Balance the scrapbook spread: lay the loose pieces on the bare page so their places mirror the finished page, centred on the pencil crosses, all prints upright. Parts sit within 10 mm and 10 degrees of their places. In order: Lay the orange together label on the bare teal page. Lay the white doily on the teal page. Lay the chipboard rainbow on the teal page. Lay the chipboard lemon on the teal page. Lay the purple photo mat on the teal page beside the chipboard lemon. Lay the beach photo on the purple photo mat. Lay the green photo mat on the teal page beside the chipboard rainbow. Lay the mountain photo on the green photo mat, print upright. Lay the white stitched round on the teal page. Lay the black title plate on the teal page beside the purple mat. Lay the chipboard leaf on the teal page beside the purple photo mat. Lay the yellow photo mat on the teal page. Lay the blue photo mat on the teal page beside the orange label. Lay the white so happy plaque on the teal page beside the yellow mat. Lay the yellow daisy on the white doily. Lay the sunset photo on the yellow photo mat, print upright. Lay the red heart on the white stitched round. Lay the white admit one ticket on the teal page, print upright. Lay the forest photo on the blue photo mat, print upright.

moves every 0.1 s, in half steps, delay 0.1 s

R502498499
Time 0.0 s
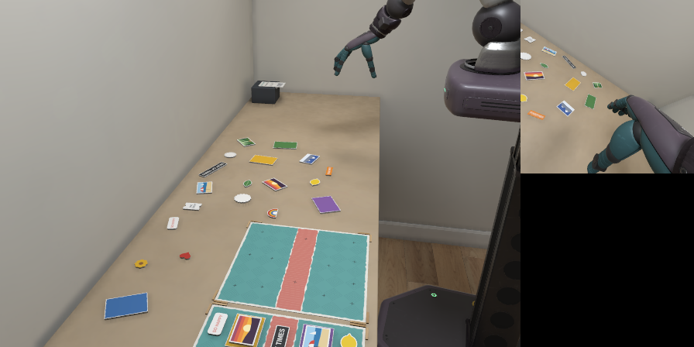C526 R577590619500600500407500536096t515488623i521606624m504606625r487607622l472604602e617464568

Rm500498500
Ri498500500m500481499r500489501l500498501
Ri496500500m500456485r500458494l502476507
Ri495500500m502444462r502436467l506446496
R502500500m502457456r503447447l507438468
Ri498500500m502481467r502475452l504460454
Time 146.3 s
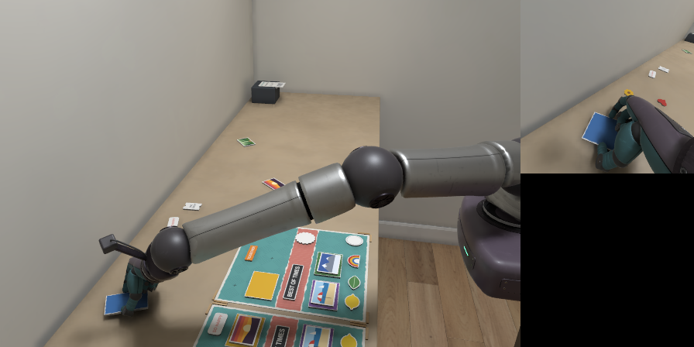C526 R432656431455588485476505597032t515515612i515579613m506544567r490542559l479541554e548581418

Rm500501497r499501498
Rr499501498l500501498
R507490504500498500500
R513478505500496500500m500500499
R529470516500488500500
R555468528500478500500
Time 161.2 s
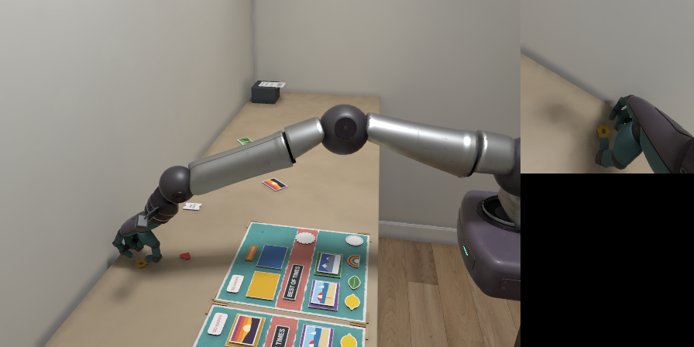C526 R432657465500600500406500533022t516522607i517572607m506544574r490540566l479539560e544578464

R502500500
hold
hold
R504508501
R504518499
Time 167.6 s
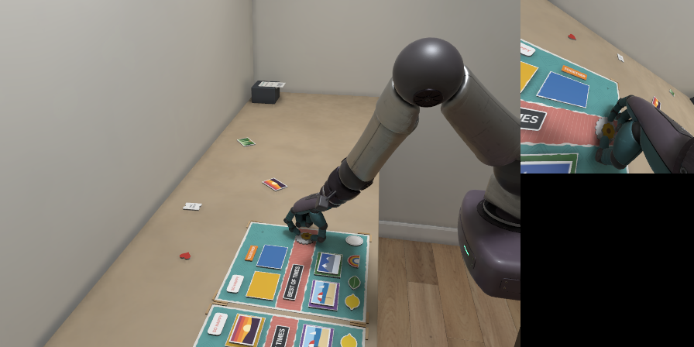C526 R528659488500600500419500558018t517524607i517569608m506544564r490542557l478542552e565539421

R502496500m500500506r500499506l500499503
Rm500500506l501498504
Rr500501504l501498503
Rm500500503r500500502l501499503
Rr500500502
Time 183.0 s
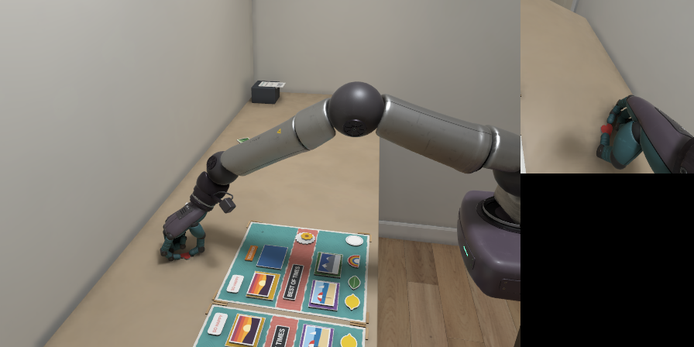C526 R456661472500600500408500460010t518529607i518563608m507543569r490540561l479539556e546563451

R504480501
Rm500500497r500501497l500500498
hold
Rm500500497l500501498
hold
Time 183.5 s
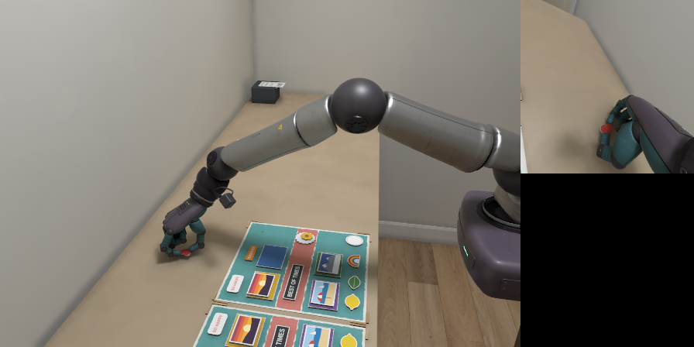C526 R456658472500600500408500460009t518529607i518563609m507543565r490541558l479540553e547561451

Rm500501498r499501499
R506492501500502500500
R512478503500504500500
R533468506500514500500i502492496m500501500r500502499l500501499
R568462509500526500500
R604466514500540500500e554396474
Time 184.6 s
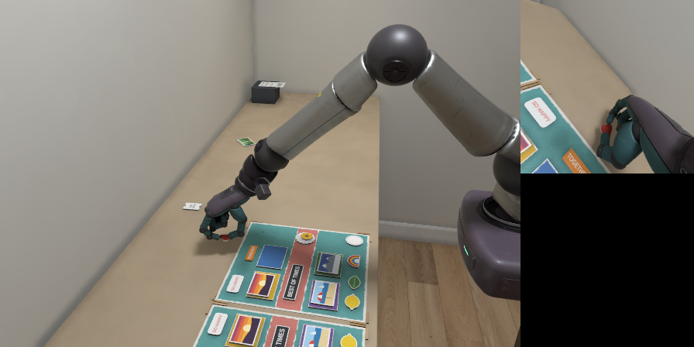C526 R483650476499600500400499497010t518529607i518563609m507545563r490543556l478542551e562536445

R670498520499566498500e559454428
R670504520500566498500e546476407
R668506522500566498500e540490399
R667508524500568498500e534502399
R665510525500566498500
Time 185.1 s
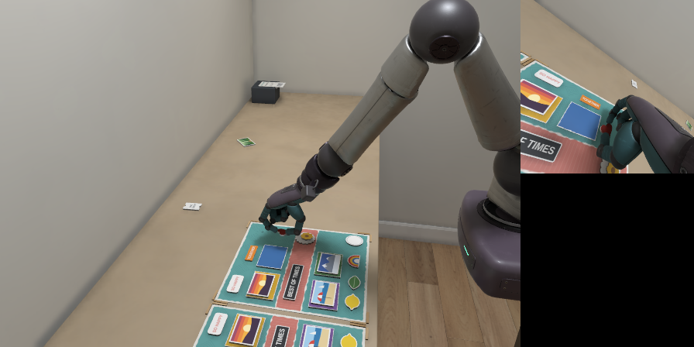C526 R517650480500600500409500542010t518529607i518563609m507545563r490543556l478542551e574526431

R663512525500566500500
R649516523502560500500
R629518520502552500500
R597520514502540499500
R564522510500526498500
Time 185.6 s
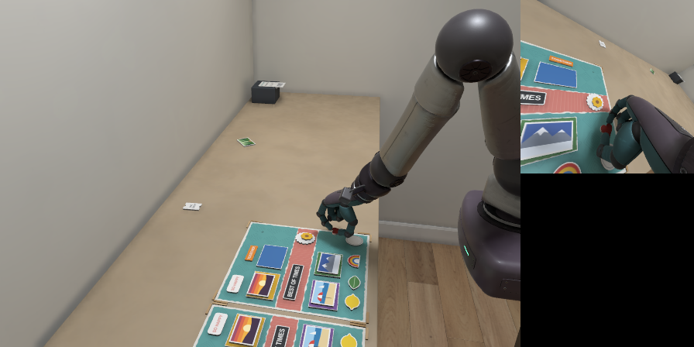C526 R548653485499600500436500577010t518529607i518563609m507545563r490543556l478542551e578530415

R535524507500514500500
R516526504e471538484
R508524502e473536485
R502518500e480526489
Rt500503499i501496498e487516495
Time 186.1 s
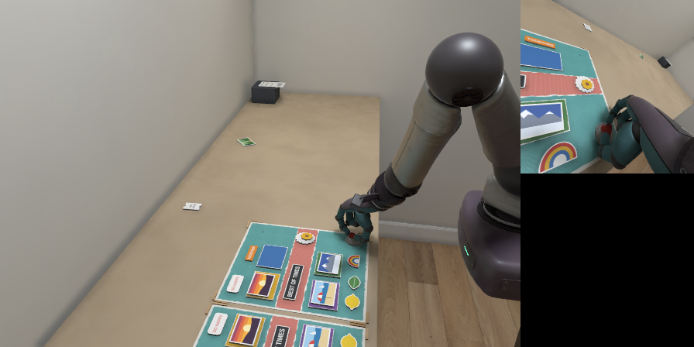C526 R557658486500600500445500584010t518529607i518563609m507545563r490543556l478542551e573537411

R501504502t500500499i500499500
Rt500498500i500502500
Rt500496500i500504500
Ri500504500m500500501
Rt500499500i499503499m500499505r500499502l500499501
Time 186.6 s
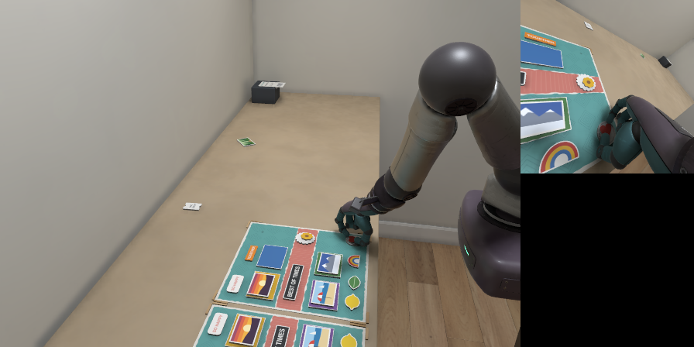C526 R557659486500600500445500584013t518528606i519565609m507545563r490543556l478542551e572539410

Ri499501499m500498507r500498506l501498505
R502496500m500498508r500498504l500498504
Rm500500506r500498507l501498506
Rm500500504
Rr500499505l501500504
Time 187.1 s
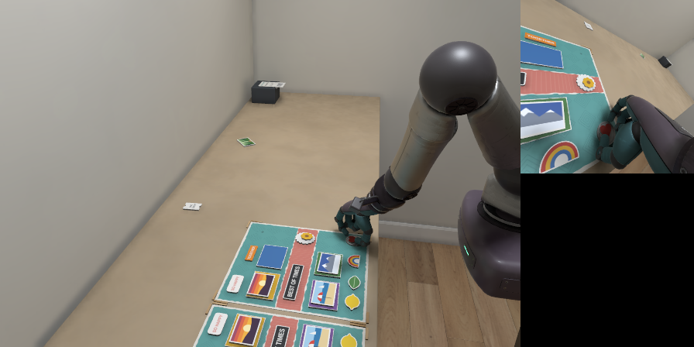C526 R557659486500600500445500584014t518526606i518568608m507543572r490541561l478540555e572538410

Ri500499500r500500502l500500502
Rm500500501
Rl500500501
R501498502
R501494502
R500488502t499494500i499506500
R495478505500502500500t499492500i499509500
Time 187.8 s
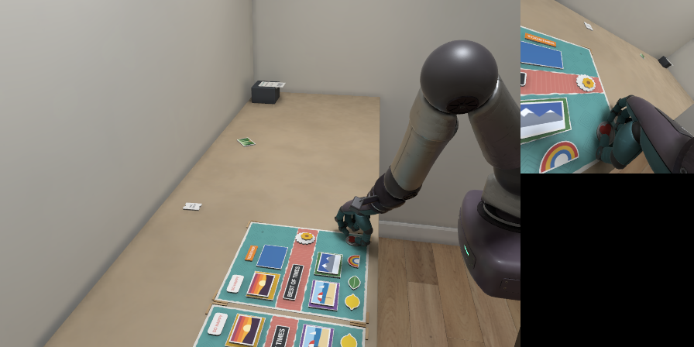C526 R557658486500600500445500584014t518526606i518567608m507543574r490540566l478539560e572538410

R485470509498504501500i499508500
R455468522497510505500t499496500
R425470537494516509500
R390474551493522513500
R367476561492528516500
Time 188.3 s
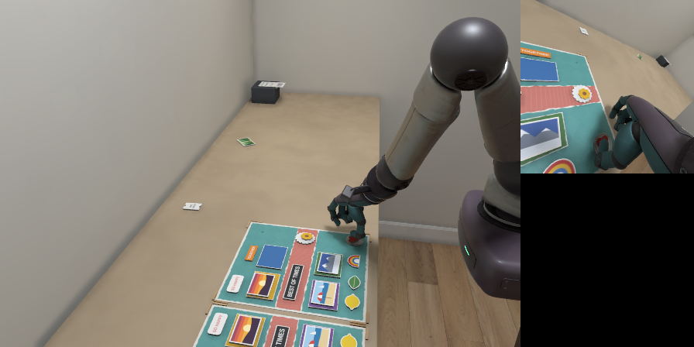C526 R550653488497600498449500586026t516518606i517575608m507543574r490540566l478539560e576531416

R353480566493532519500
R348484569493532521500
R348488569493532521500
R349492567493532521500
R349496567495532521500
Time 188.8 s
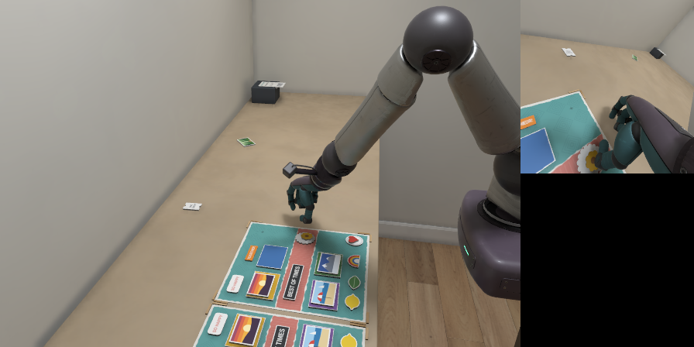C526 R521650501485599495468500595026t516518607i517576608m507543574r490540566l478539560e570530432

R349500565497532522500e436564548
R349504567497532522500e435576543
R348506565498532522500e433588543
R347510567498532522500e432602539
R348512563500532523500e434612539
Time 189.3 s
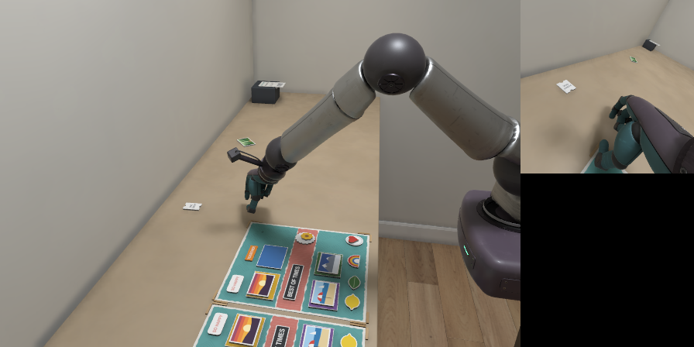C526 R489650515470595497491500600026t516518607i517576608m507543574r490540566l478539560e557543442

R357514561501530521500
R366516557501528519500
R389518546502522517500
R413520536503518513500
R445520521501510511500
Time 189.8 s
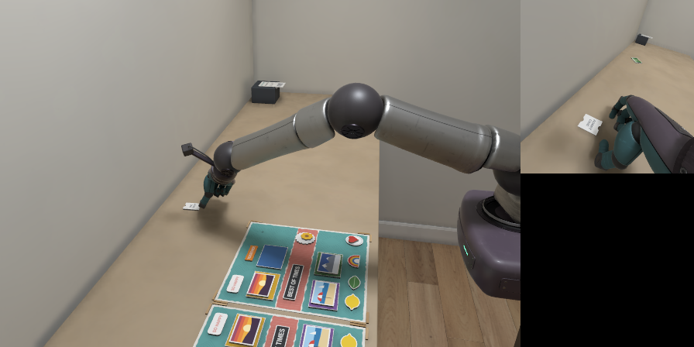C526 R459653527458590505512500599026t516518607i517576608m507543574r490540566l478539560e545566452

R468520513502506507500
hold
hold
R500500500
hold
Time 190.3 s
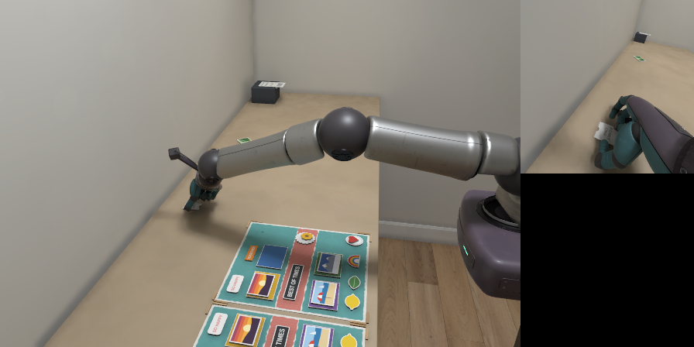C526 R452657530454588508517500599026t516518607i517576608m507543574r490540566l478539560e543577456

hold
R502508500
R502518500
R502524500
R502522500t500505500i500495500
hold
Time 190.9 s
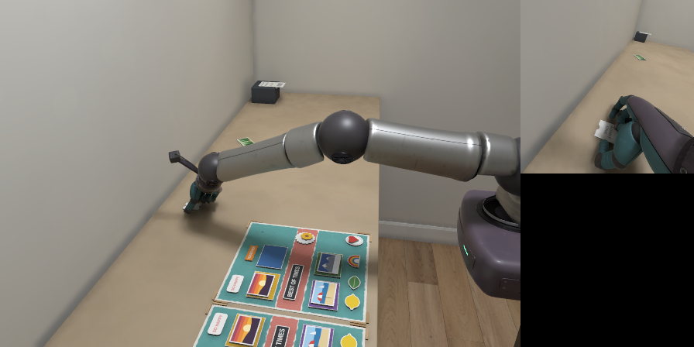C526 R451659530454588508516500599026t516518607i517576608m507543574r490540566l478539560e542579456

R502506500t501504500i501495500
Rt501502500i501496500
Ri500498500
Rt500501500
Rt499500500i500498500
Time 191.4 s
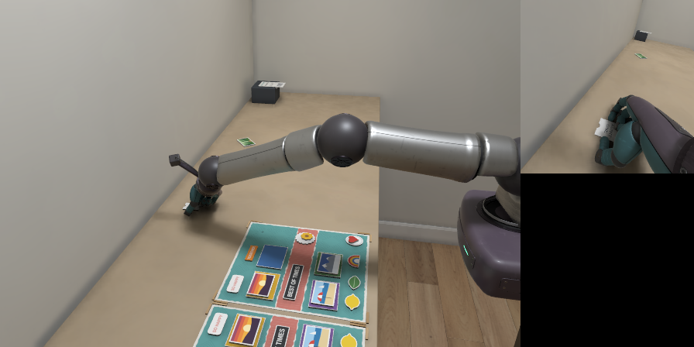C526 R451661530454588508516500599018t517523606i517569608m507543574r490540566l478539560e542580456

Rt500502499i501496499m500500498r500501498l501500498
Rm500500497r500500497
Rt500504499i501495499m500500497l501500497
Rt500504499m500500497r500500497
R502496500t499505499i500494498m500500497r500500497l500500498
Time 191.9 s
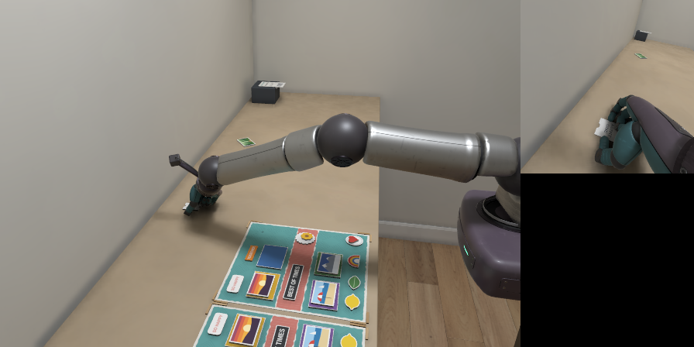C526 R451661530454588508516500599017t518523606i518568608m507543572r490540563l479539558e542580456

R502492500i501493497m500500497l500500498
R502486500t500506498m500500497r500500497l500500498
R502478500t500504498i501495498m500500497l501501498
R502480500t500502498i500496499m500500497r500501498l500501498
Rm500501498
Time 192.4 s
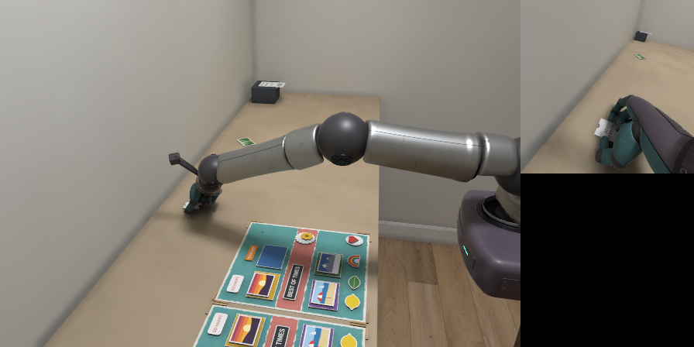C526 R451659530454588508517500599017t517524607i518568608m507543567r490540559l479539554e542579456

Rm500501500r499502500
hold
hold
R502486499498496500500
R504474499499486498500
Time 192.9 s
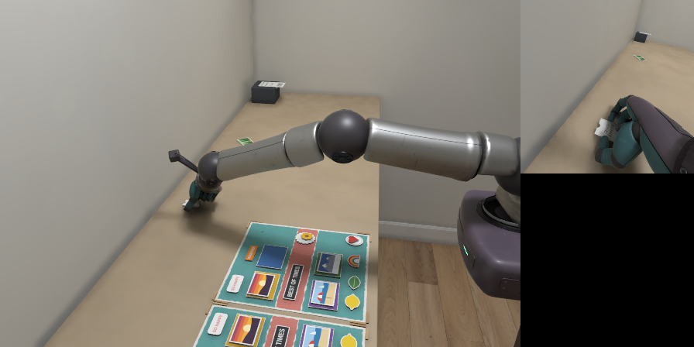C526 R451658530454588508516500599018t517524607i517568608m507544566r490542559l478540553e543578456

R509466496498466493500
R516468494499442487500
R521472489501418482500
R525476484503400480500m500500501l500500501
R526478478506394483500t499503499i501495498
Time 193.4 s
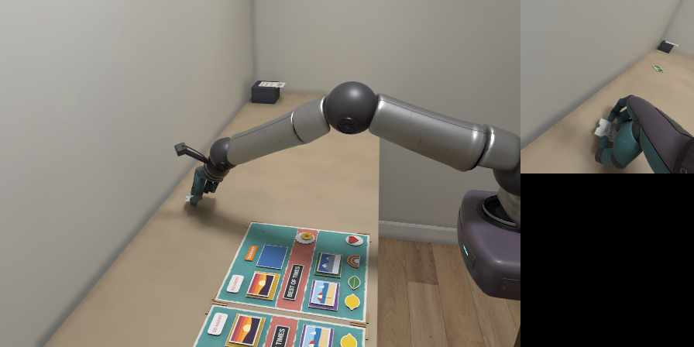C526 R454653528461592493483501599018t517524607i517568608m507544566r490542559l478540553e546566461

R527480474508392485500t499504498i501494497m500500499r500500499l500501499
R530482472509392490500i501493497m500500497r500501498
R534482471508392494500t500505498l501501498
R540484471507392498500t500506498i501492497r500501498
R549486469504388499500m500501499
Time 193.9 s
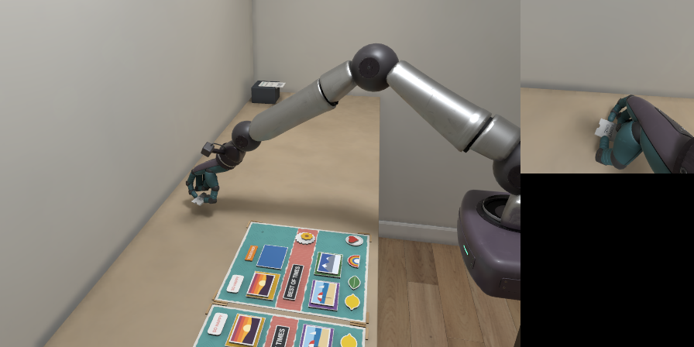C526 R461651522484596477420501560018t517524607i517568608m507544564r490543557l478541552e563555493

R556492465500386502500l500500499
R563494462495384503500
R572500458489384501500e541612568
R580506454487384501500
R587512450484384496500
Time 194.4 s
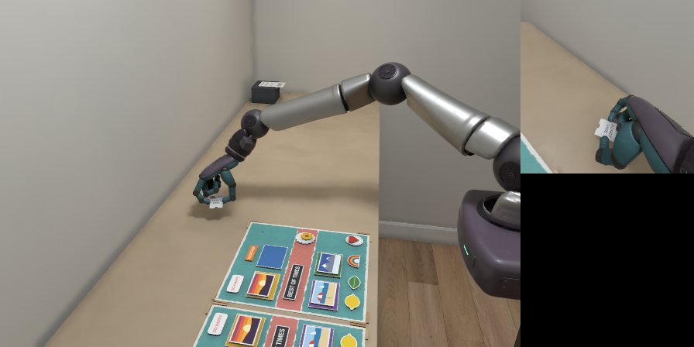C526 R473650514505596472401501485018t517524607i517568608m507545563r490543556l478541551e579571518

R592516447482384491500
R595518442481384487500
R598520438482386483500
R593520441486396482500
R584520447490410483500
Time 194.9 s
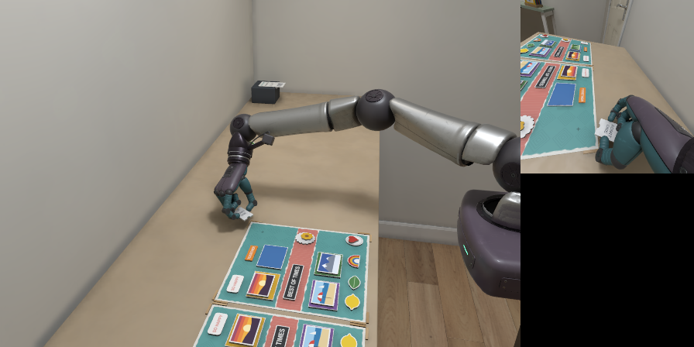C526 R492653503532592477442500419018t517524607i517568608m507545563r490543556l478541551e572586516

R564520460493432486500
R544524474497456489500
R526524486498476493500
R514526493t500504498i501494498
R507522496t500502499i501496499m500499501l500500501
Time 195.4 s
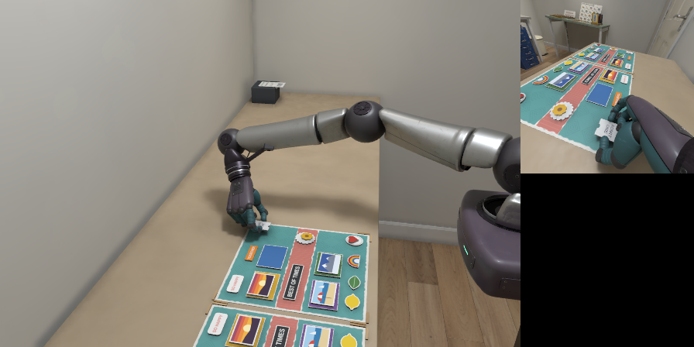C526 R502657498545589489477500403018t517524607i517568608m507545563r490543556l478541551e565591509

R505518497m500499502r500499501
R502510499t500501499i500498499m500500501r500500501
Rt500499500i499500500m500501499r500500499l500500499
Rt499497500i499503500r500501499
Rt499496500
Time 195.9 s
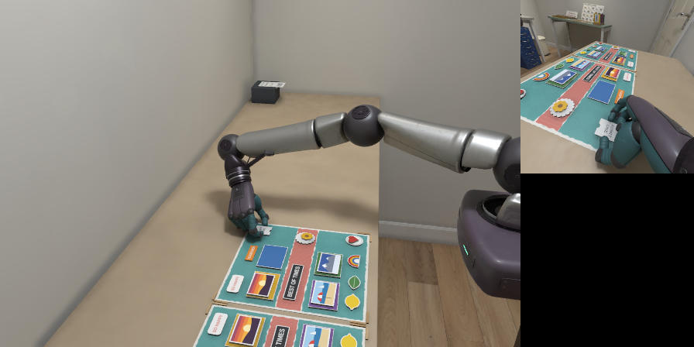C526 R503660497546588489478499402018t517523607i517568608m507545564r490543557l478541551e564593508

Rt500498500i500503500
Ri500502500m500499505r500498503l501499504
R502496499i500501499m500498507r500499503l501499503
R502492499m500498507r500498507l501498506
R502484499t500501499m500500506r500500504l500499503
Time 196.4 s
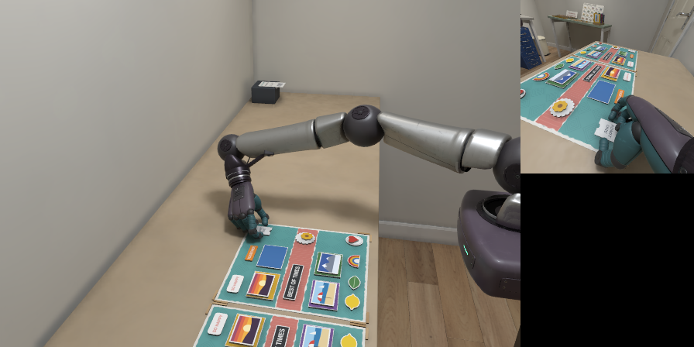C526 R503660497546588489478499402022t517521607i517572608m507544569r490542559l478540554e564593508

R502476499m500500504r500500504
R502466499r500500502l500500502
R502458499m500500502r500500502l501500502
R502456499e505484505
R502458500r500499501l501500502
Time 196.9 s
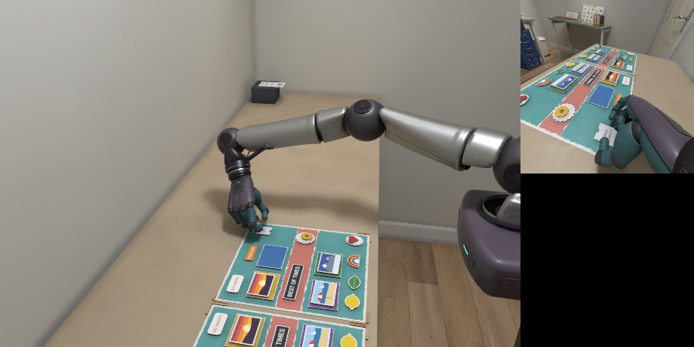C526 R503655497546588489478499402021t517522606i517572608m507544574r490541564l478539558e565590509

R502470500r500499501
hold
R502492499r500500501
Rr500500501
hold
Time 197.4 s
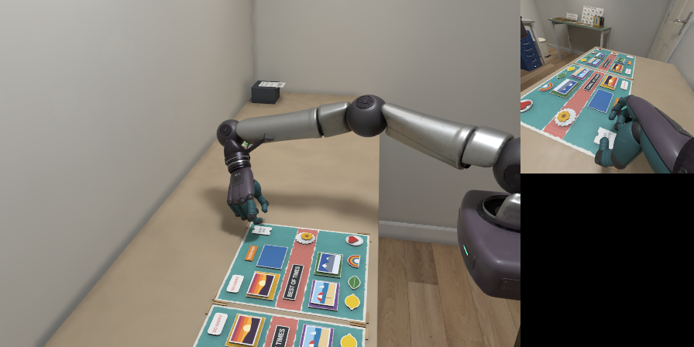C526 R503650497546588489478499403021t517522606i517572608m507544574r490541566l479539559e566587509

hold
hold
hold
R500498498
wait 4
B500497500
B500491500
B500482500
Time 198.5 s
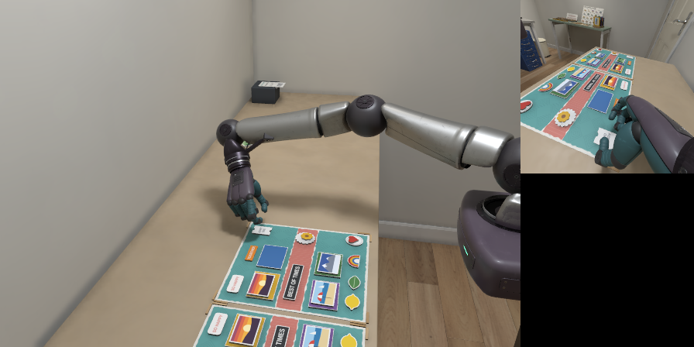C526 R503650497546588489478500403021t517522606i517572608m507544574r490540566l479539560e565587509

B500472500
B500462500
B500454500
B500448500
B499442500
